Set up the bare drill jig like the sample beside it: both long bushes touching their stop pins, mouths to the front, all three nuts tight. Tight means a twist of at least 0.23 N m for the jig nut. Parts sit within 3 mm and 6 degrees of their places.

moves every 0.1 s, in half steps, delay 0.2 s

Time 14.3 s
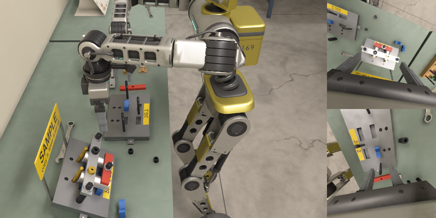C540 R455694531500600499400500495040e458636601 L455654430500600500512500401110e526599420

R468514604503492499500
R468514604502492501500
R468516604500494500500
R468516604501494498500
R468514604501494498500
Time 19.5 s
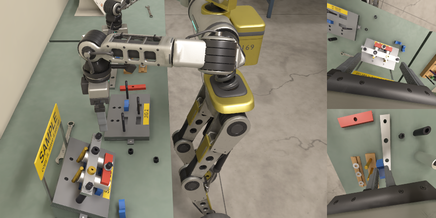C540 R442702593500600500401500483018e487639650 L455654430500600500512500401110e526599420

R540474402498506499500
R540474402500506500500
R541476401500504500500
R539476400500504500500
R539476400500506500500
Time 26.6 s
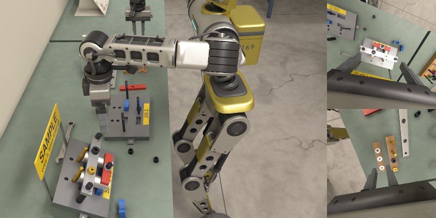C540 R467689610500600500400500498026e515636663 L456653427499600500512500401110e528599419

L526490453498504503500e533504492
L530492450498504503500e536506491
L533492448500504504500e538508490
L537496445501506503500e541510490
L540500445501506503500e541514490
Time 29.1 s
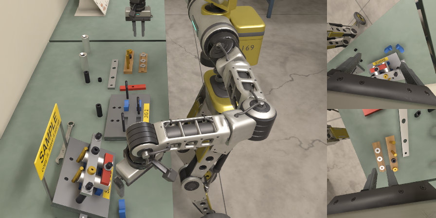C540 R467688610500600500400500498026e515637663 L479681395491596526425510434110e551636406

Re500500500 L472502516495532504500e472496500
Re500504500 L473498514492532505500e472498500
Re500504500 L478496510493528503500e477496500
Re500504500 L480494509493526503500e478494501
L481492508493522503500e480494502
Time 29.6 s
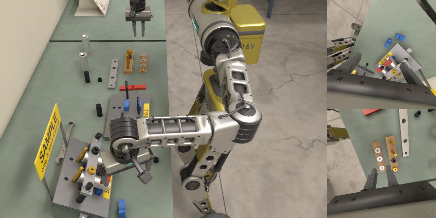C540 R467689610500600500400500498026e515636663 L471682400495597524407504463110e543637406

Re500500500 L484492507495520501500e483494501
Re500502500 L487492502495516501500e486492501
L490494501495512501500e489496503
L492496502497510501500e491496504
Re502498501 L495496501497508501500
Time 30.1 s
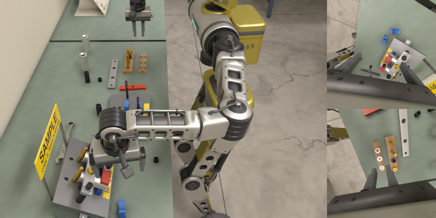C540 R467689610500600500400500498026e515637663 L466680402497598519402501483110e538635406

hold
hold
hold
hold
L501528503501500498460
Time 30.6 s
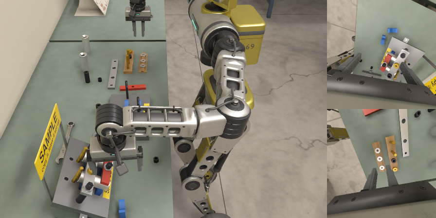C540 R467689610500600500400500498026e515637663 L465679402498599517401500488110e537634407

L501560503501500498460
R500500500 L500582500502500501460
L499590497
L501594498
L500592500500500500460
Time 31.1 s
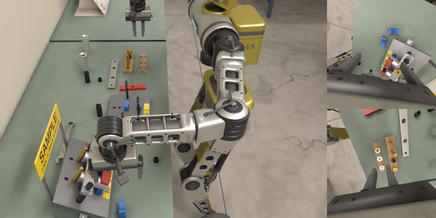C540 R467689610500600500400500498026e515637663 L465691402498598518401500488110e537636407

L500578500500500500470
L500558500
L500530500
hold
hold
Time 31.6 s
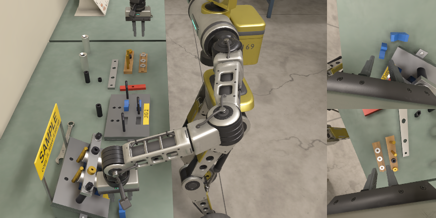C540 R467689610500600500400500498026e515637663 L465713402498598518401500488040e534641407

hold
hold
L499520497497500501500
L499538495497498501500
L500542496
L501534498
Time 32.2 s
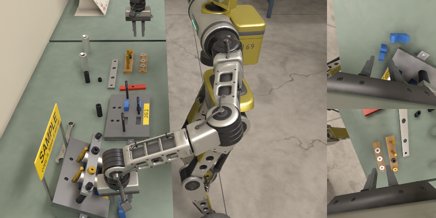C540 R467689610500600500400500498026e515637663 L465716402498598517401500488040e534641407

L500520500
hold
hold
L500498500500500500460
hold
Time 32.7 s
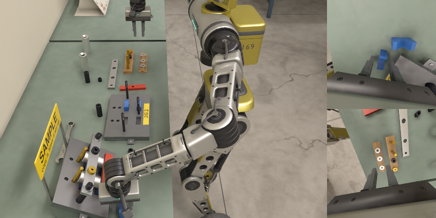C540 R467689610500600500400500498026e515637663 L465723401498599517401500488040e532644408

L500500500
hold
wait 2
L504478512
L512456530
L524460561500502500500
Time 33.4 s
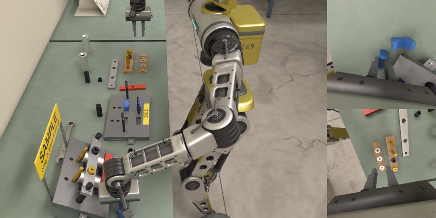C540 R467689610500600500400500498026e515637663 L465723401498599517401500488018e532643408

L538478588500504500500
L542488597
L544492598501502498500
L540494601501504498500
L536494603
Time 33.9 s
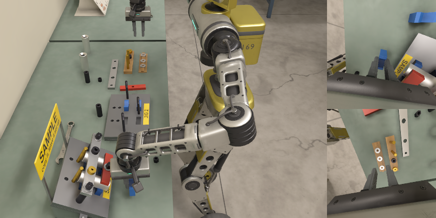C540 R467689610500600500400500498026e515637663 L473716419498599516401499489018e543640406

L531494605502502501500
L524492605502504501500
L514492606501504498500e456504499
L504494607501504498500e434506505
L490492606
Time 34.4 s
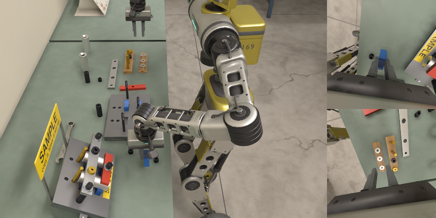C540 R467688610500600500400500498026e515637663 L482714448498599516400499492018e545640406

L484492605500502500500
L475492604500504500500
L466494603
L463496601500502500500e393516550
L466500596502504501500e402510558
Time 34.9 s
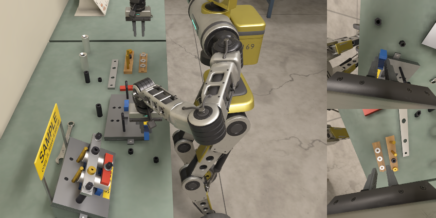C540 R467688610500600500400500498026e515637663 L480712477499599516400500496018e521644411

L473514577
L481526551
L492518525
L499504506500500500500
hold
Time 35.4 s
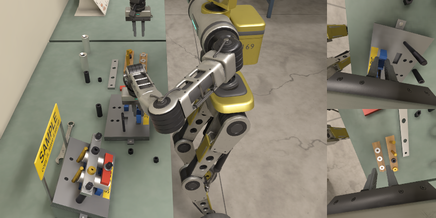C540 R467689610500600500400500498026e515637663 L472715500500599516400500498018e498648425

hold
L498500499
L497502501
L497506501
L498510499
